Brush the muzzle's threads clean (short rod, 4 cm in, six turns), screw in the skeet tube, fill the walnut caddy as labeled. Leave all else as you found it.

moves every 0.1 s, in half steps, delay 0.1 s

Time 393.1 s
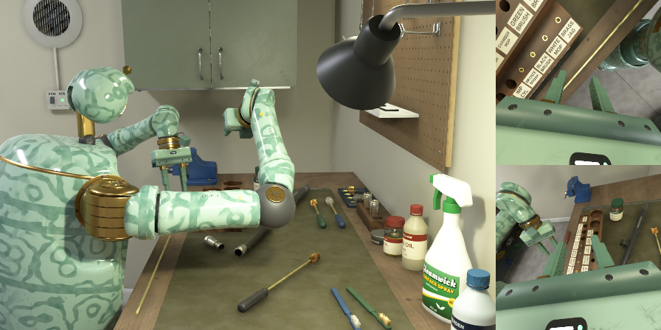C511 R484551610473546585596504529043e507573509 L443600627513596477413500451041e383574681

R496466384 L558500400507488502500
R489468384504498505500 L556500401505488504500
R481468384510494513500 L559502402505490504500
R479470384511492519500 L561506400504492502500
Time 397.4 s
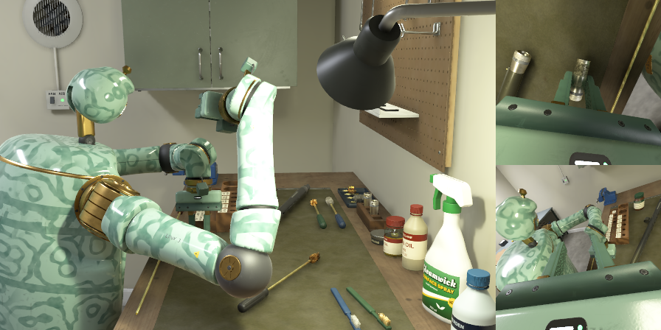C511 R474532535457521588589522539043e493585456 L462621569498598482400499507023e435578645

L498516501
L500504500502498499516
hold
L499498498500500500500
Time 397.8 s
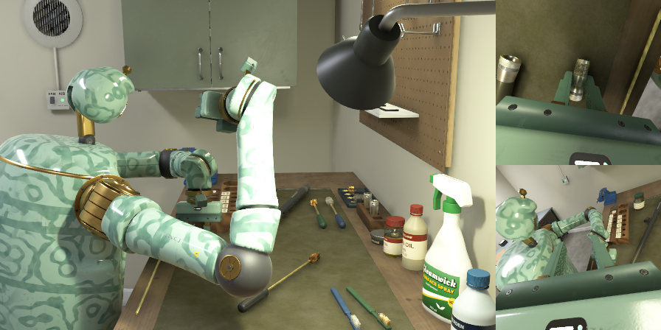C511 R474532535457521588589522539043e493585456 L462623569499598483400500507039e435579645

hold
L498498501
hold
hold
hold
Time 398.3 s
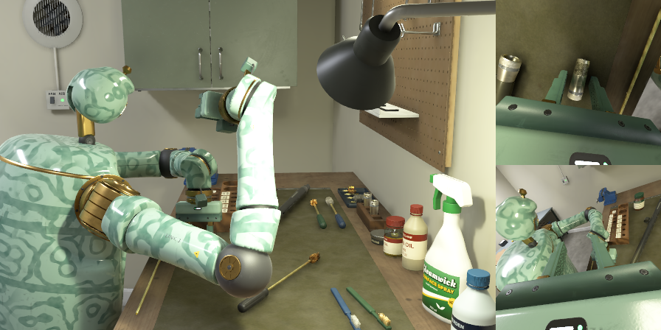C511 R474532535457521588589522539043e493585456 L462623569499598482400500507039e435579645

L500488500
L498476501
L500464503499502498500
L501458504499508496503
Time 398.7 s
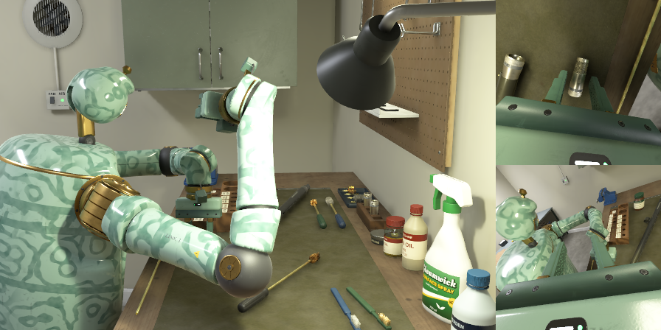C511 R474532535457521588589522539043e493585456 L462619569499598482400500508039e435577646

L498460504500526487500
L496464505501544477500
L496468505500552473500
L496472505499554471500
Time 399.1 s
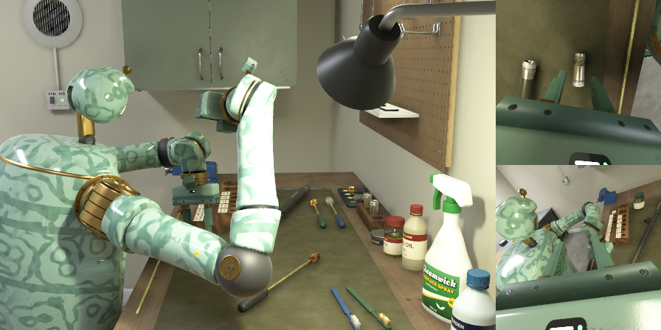C511 R474532535457521588589522539043e493585456 L462610571510598480410517539042e433570648

L495474504499552471500
L496476505497552470500
L496478505496554471500
L495482506497552472500
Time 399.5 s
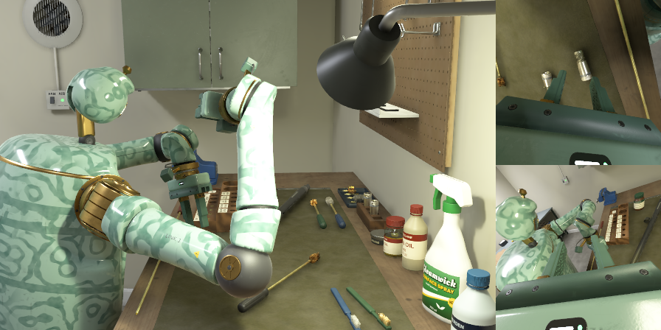C511 R474532535457521588589522539043e493585456 L461605572522593472438536570042e428568655

L496482505499552471500
L496482505497552472500
L495484506497552472500
L496486508497554472500
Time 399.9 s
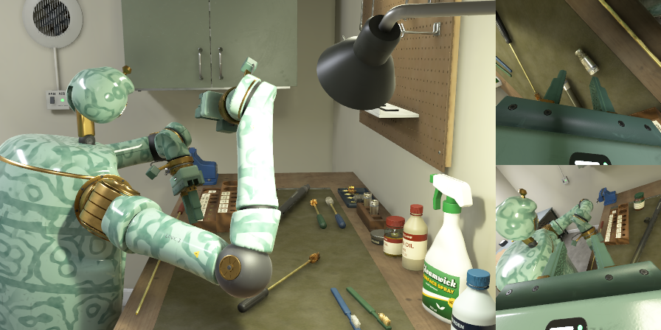C511 R474532535457521588589522539043e493585456 L460602573528587460478547586042e422570661

L496488508497554472500
L497490510497554472500
L498492511497554472500
L498494511498554474500
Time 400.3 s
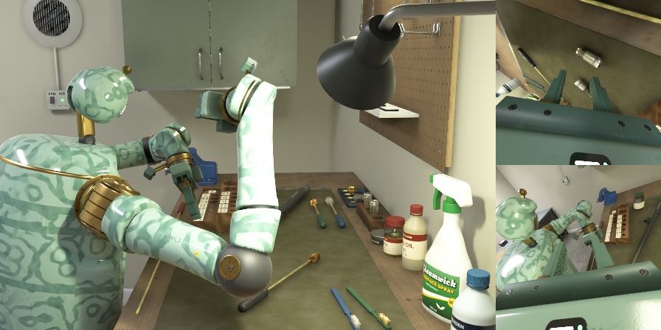C511 R474532535457521588589522539043e493585456 L460600575527581448518548586042e415574667

L500498513500554473500
L500500513500554473500
L502504513500554473500
L502508513501554472500
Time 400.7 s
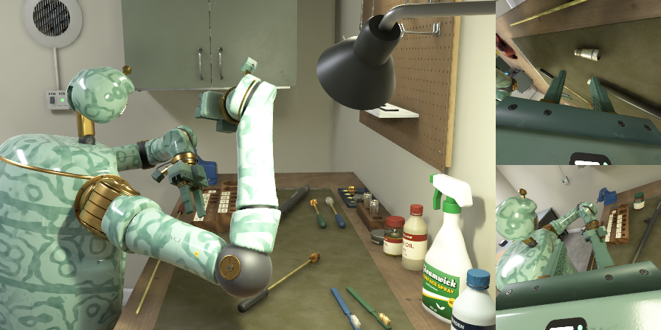C511 R474532535457521588589522539043e493585456 L460600578520576438560541569042e411578670

L504510512501554472500
L504512512501554472500
L504514512501554472500
L505516514501554472500
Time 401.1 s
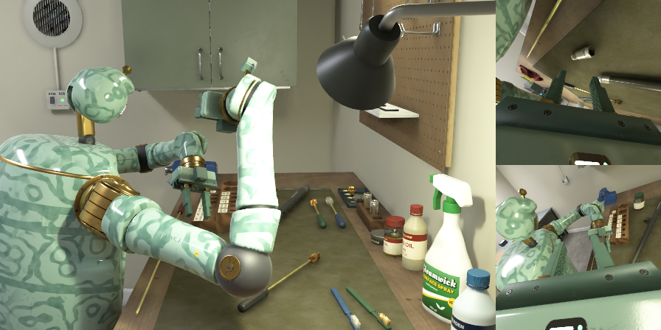C511 R474532535457521588589522539043e493585456 L461603581510573432589524539042e409581671

L507520512501554472500
L507524510500552473500
L506522508499546476500
L505520506500536480500
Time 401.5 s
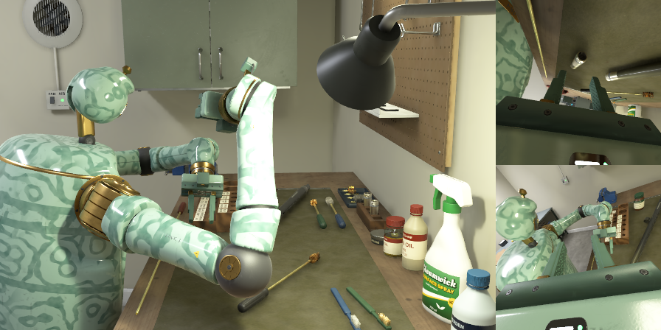C511 R474532535457521588589522539043e493585456 L463607583498572430600505503042e411583669

L501512502499522488500
hold
hold
hold
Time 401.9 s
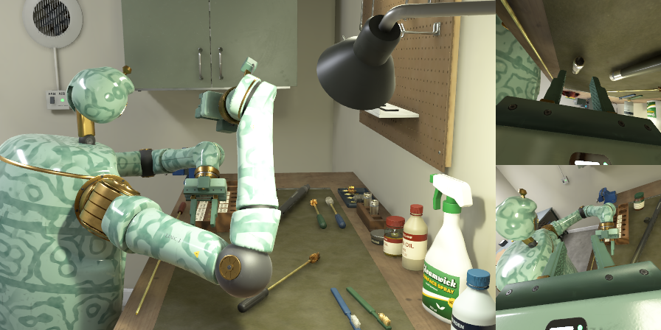C511 R474532535457521588589522539043e493585456 L463609583495572430600500493042e412584669

L496524478
L492548456
L492556449
L495546456502498499500
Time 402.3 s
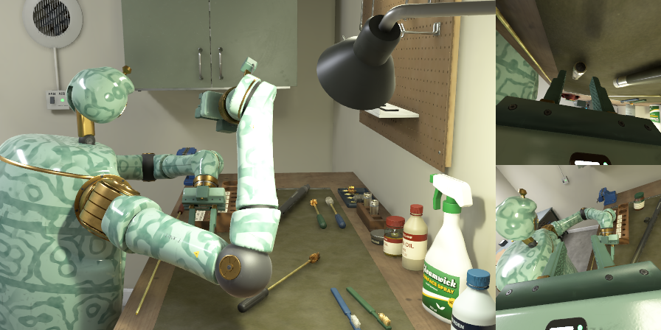C511 R474532535457521588589522539043e493585456 L462617576495572430600500493042e415589666

L496534468
L498520477
L498512487
L498508491
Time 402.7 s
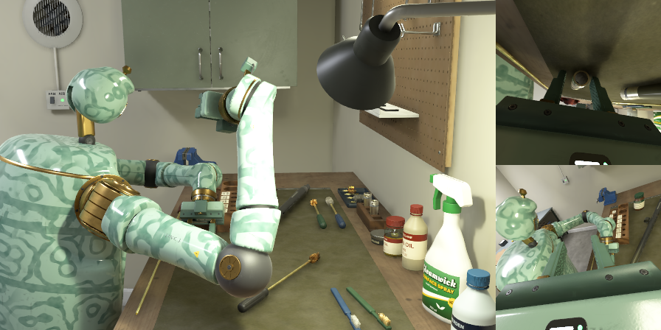C511 R474532535457521588589522539043e493585456 L462622571496572431600500494042e417591663

L498510494500500500460
hold
L502508493
hold
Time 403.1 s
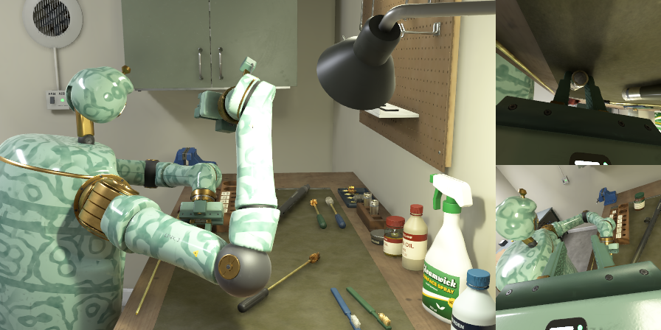C511 R474532535457521588589522539043e493585456 L461622571495572431600501494024e417592663

hold
hold
L502498496
L502484499
L502464516505504494500
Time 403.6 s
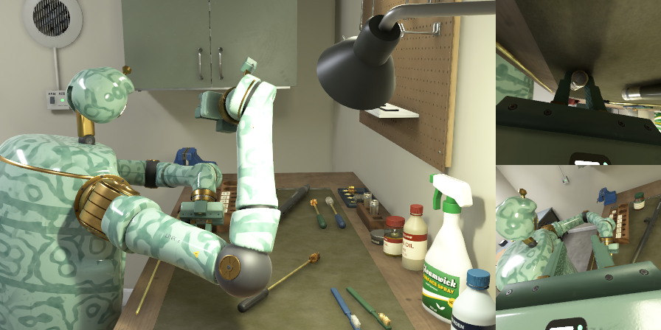C511 R474532535457521588589522539043e493586456 L462620571496572431600500493024e417591663

L499452543512510489500
L500454577521516482500
L501460606529522476500
L503466618536528471500
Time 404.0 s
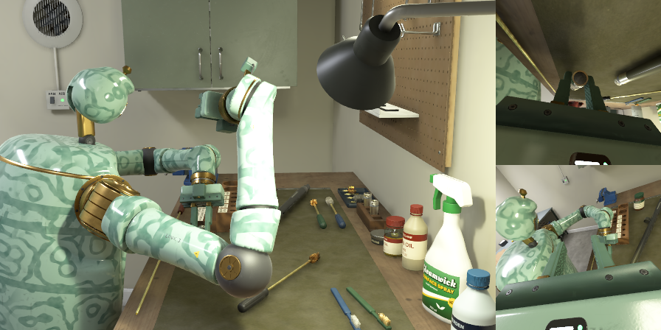C511 R474532535457521588589522539043e493585456 L462612585499582442598489482024e413578669

L503470622542532466500
L503474612544532465500
L504476606544532465500
L505478601544532465500
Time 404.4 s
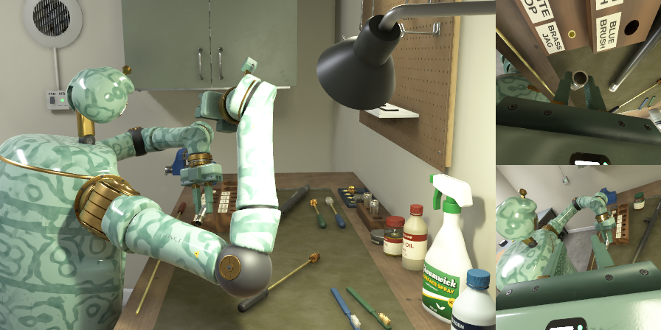C511 R474532535457521588589522539043e493585456 L463607610511594469585475454024e402564675

L505480598544532465500
L504480596544532465500
L504480596544532465500
L505478598544532465500
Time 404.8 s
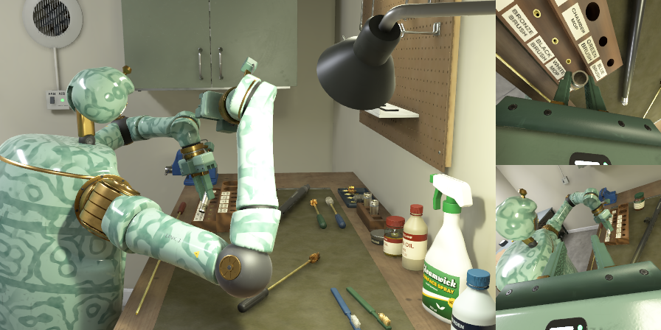C511 R474532535457521588589522539043e493585456 L464603631532595494564474428024e389558678

L505476604544530465500
L506474612544530465500
L505476618542530466500
L502480623539528469500
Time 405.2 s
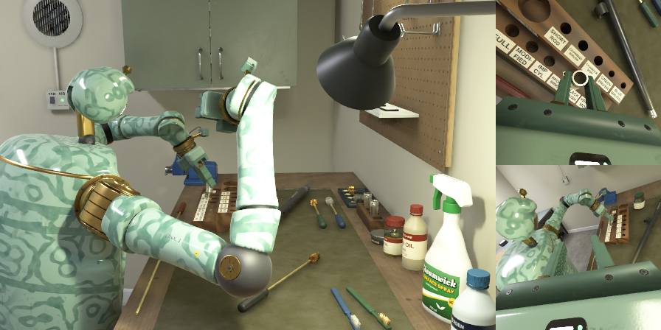C511 R474532535457521588589522539043e493585456 L465598654556582512539487409024e370560682

L501490619534522472500
L500516584523514481500
L499538546513508490500
L499530518
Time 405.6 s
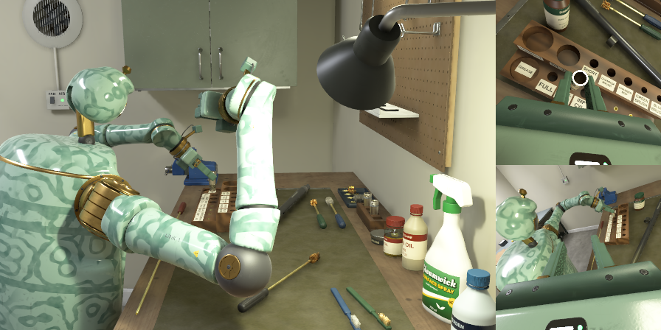C511 R474532535457521588589522539043e493585456 L465600673569570518526499404024e357567682

L499510506502500499500
hold
L499500498
L500502497
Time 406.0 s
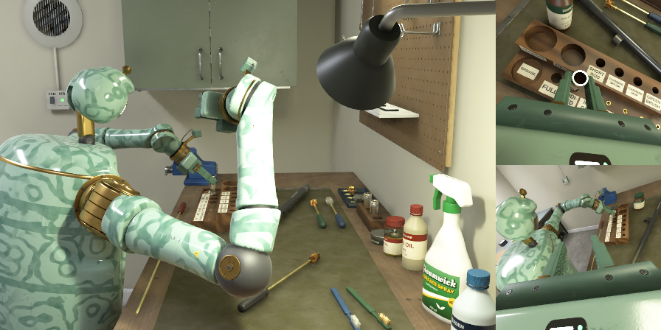C511 R474532535457521588589522539043e493585456 L465602674569570519526500404024e357568682

L502510499
L502518499
L502520499
L500518500
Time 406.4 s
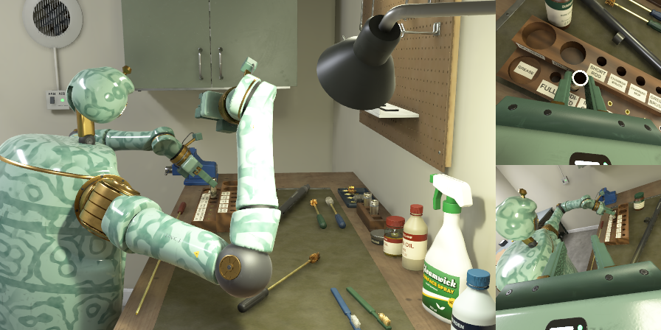C511 R474532535457521588589522539043e493585456 L466606674569570519526500404024e357569682

L500510500
hold
hold
hold
L497514500
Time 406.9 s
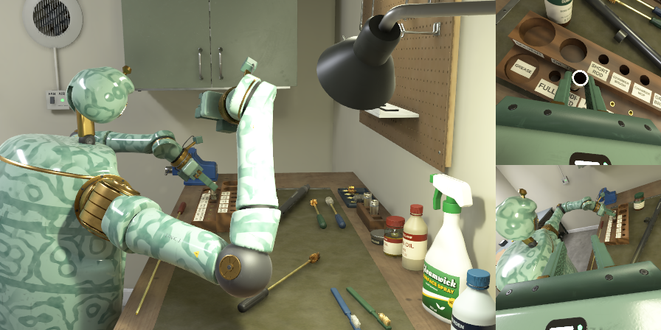C511 R474532535457521588589522539043e493585456 L466607674569570519526500404024e357569682

L497526500
L498526501
L499518498
L499510498
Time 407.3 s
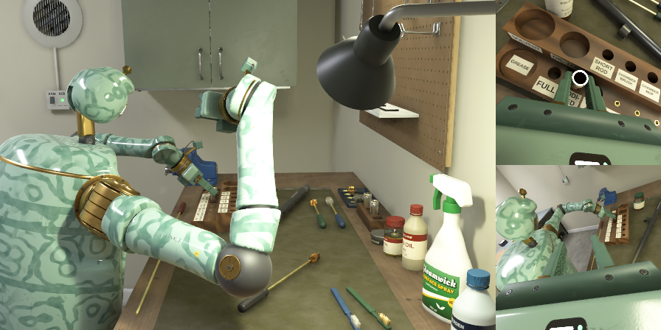C511 R474532535457521588589522539043e493585456 L466612674569570519526500404024e357571682

L499502498500502500510
L500500500500500500509
L500500500500500500500
hold
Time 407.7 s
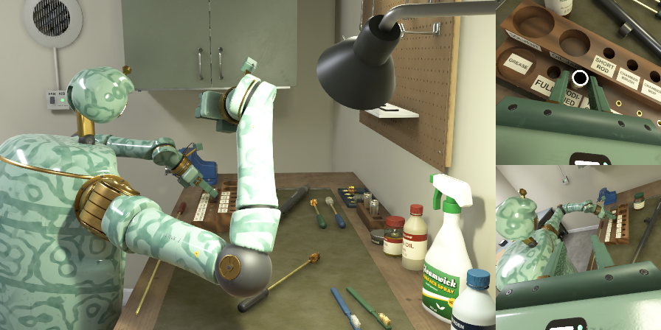C511 R474532535457521588589522539043e493585456 L466613674569570519526500403033e357571682

hold
hold
hold
R522492503502494489487 L490490497
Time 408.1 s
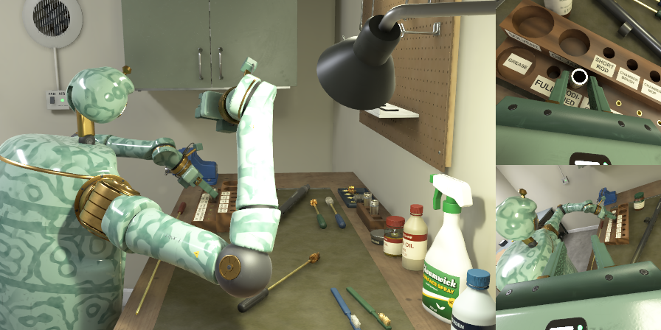C511 R474532535457521588589522539043e493585456 L466613674569570518526500403033e357571682

R548488507506486478500 L481480494
R565496507507480470500 L475474493
R574510502507478465500 L475474493
R570522493507478462500 L484484495
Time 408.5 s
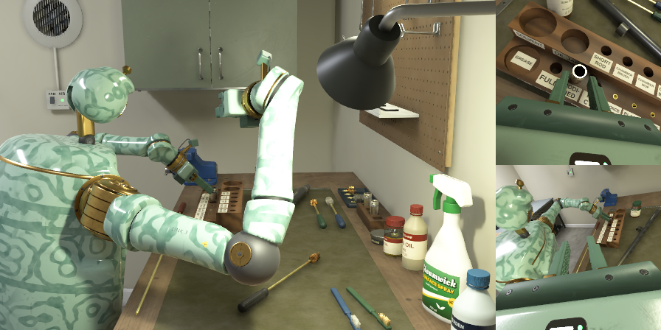C511 R489532536449528582585498553030e497581462 L461607672569570519526500403033e352570681

R565528487506478461500
R558532484504478462500
R551534482504478462500
R547536480506480461500
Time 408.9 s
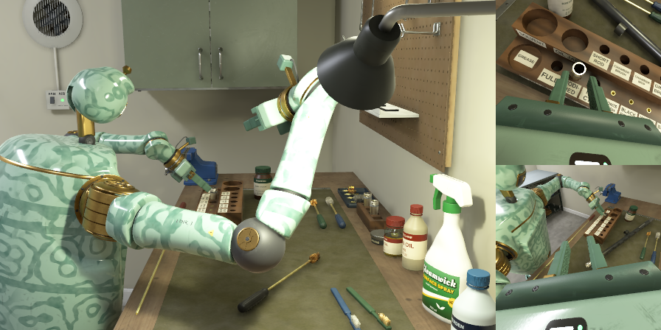C511 R500538534446537575572476565030e499577464 L460607672569570519526500403033e352570681

R542536476506480461500
R539536476506480458500
R539536476507480455500
R537538475508478454500
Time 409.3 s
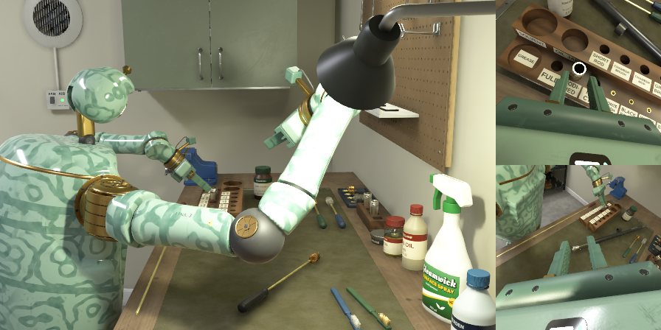C511 R510546529448550569551453572030e498573462 L460607672569570519526500403033e352570681

R534540472510476453500
R535542469511474452500
R535542469512472449500
R532542469513472448500
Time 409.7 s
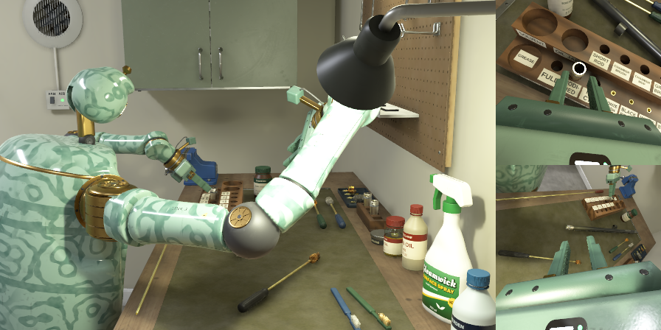C511 R518557522456562565512432573030e496570458 L460607672569570518526500403033e352570681

R532544466515470446500
R531546465513466448500
R529546466513466450500
R527546465514464452500
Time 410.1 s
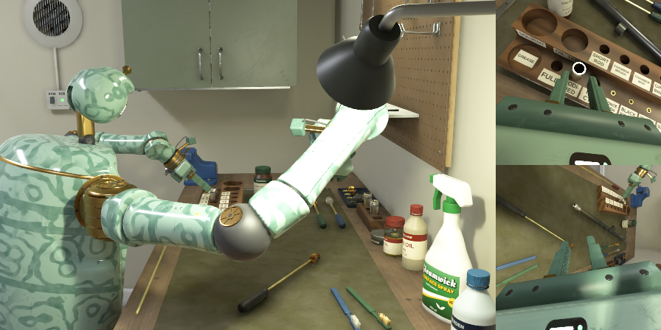C511 R525566516464569563473428564030e492570453 L460607672569570518526500403033e352570681

R525546464513464450500
R526548461513462450500
R525550459511462452500
R523552458509462451500
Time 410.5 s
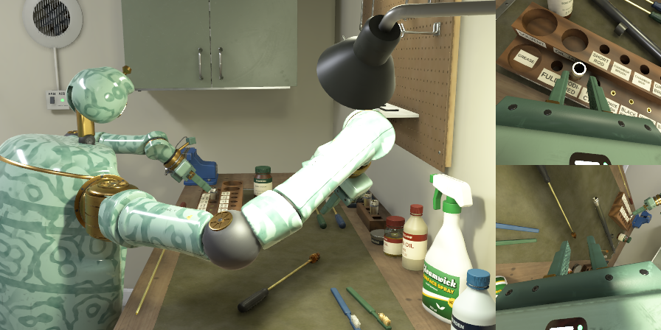C511 R531576508472574562434439543030e488571448 L460607672569570518526500403033e352570681

R523558453507462450500
R523562451509462451500
R523566448509464451500
R523574443507464450500
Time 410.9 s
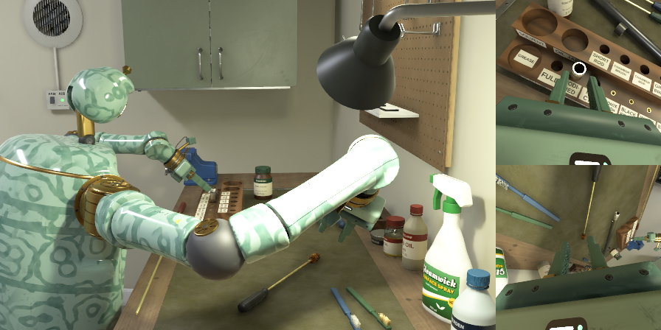C511 R537592496484578561405471513030e481572441 L460607672569570518526500403033e352570681

R520578440507466450500
R516576448508472457500
R511564464508480467500
R506538481503488480500
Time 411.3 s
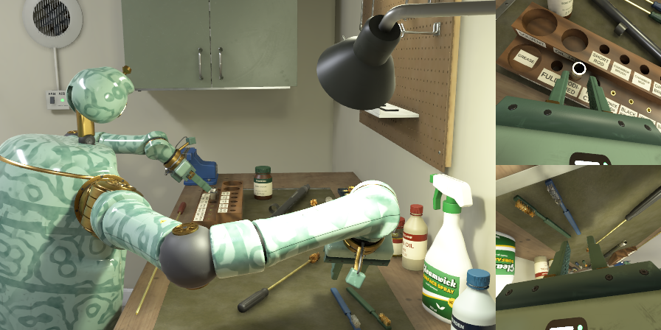C511 R540606487494577564400497494030e473572435 L460607672569570518526500403033e352570681

hold
hold
hold
hold
R503522530500498500500
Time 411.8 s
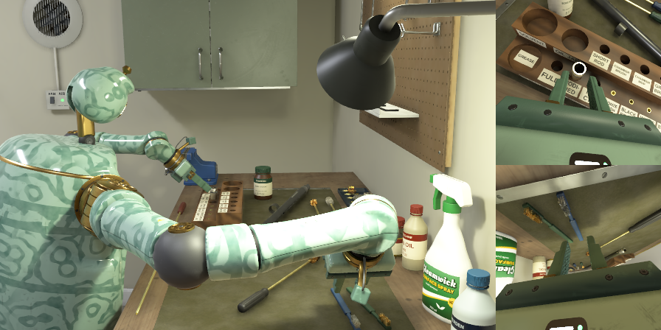C511 R540608486495577564400500492030e472571435 L460607672569570519526500403033e352570681

R506546558500494500500
R505556561500494500500
R501552552500496500500
R497538537
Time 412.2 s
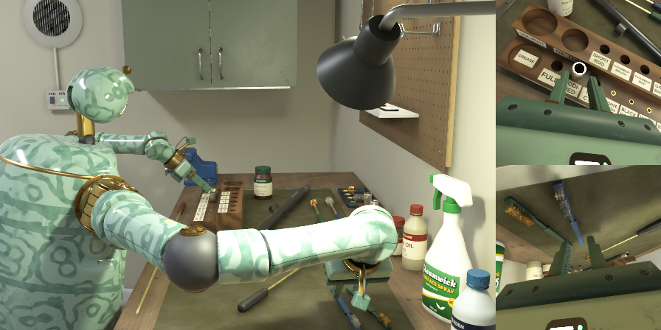C511 R541618497492577563401499489030e477575438 L461607672569570518526500403033e352570681

R498526524
R500516513
R498508507
hold
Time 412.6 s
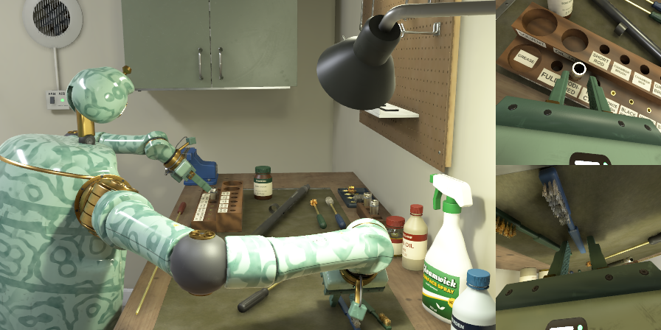C511 R541623502492577564401500488030e478576438 L460607672569570519526500403033e352570681

R498502501500500500470
hold
hold
hold
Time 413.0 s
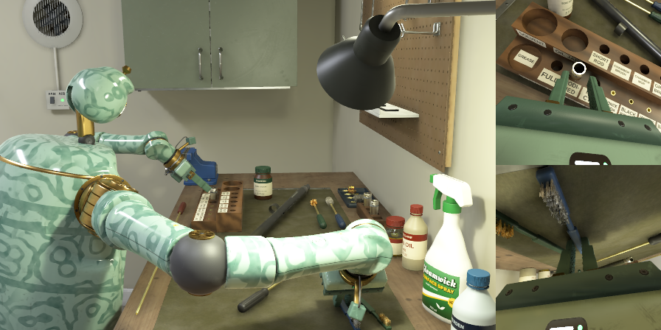C511 R540623502492577564401499488012e478576438 L460607672569570519526500403033e352570681

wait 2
R501492502
R498478504
R491462519500494493500
R485452536498486484500
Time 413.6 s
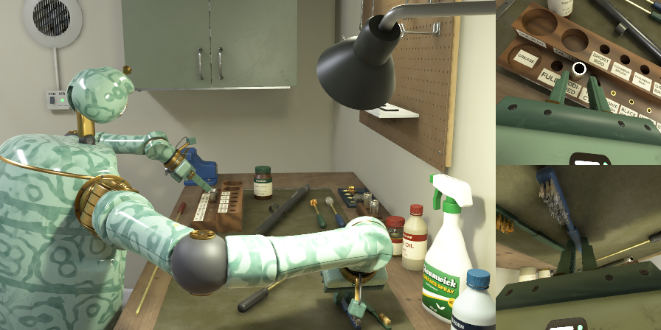C511 R540620503492577563401500488012e478575438 L461607672569570519526500403033e352570681

R473452565498478474500
R465456591499470466500
R459462603499466458500
R457464604500464453500
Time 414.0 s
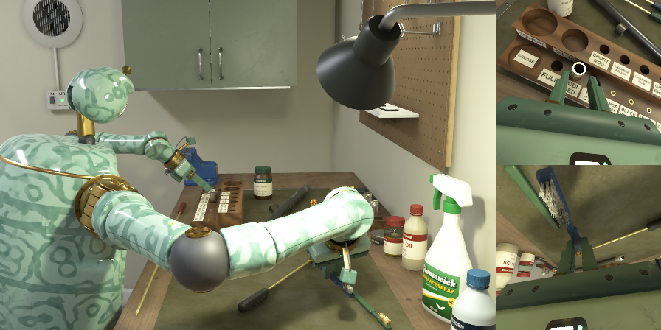C511 R534610518498579562407521470012e479574439 L460607672569570519526500403033e352570681

R459466600500464450500
R462468593502462449500
R464470586503462450500
R465470581503460450500
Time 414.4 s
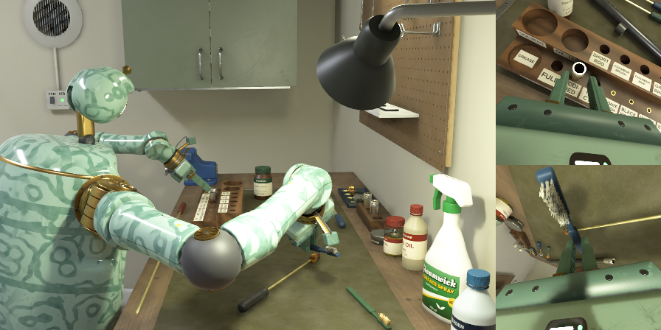C511 R525603539510576564433552448012e483576443 L460607672569570519526500403033e352570681

R467472577503458450500e527502527
R468474574503458453500
R466476572499458456500
R465478571498456457500
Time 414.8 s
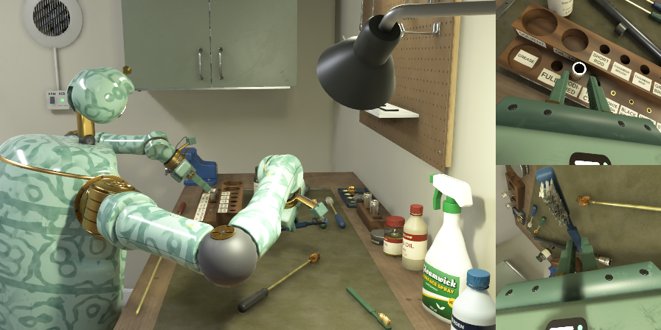C511 R516597557516570570480572433012e490577450 L460607672569570519526500403033e352571681

R466478568497456455500
R464478566494456455500
R464476566492456456500
R464478569489456456500
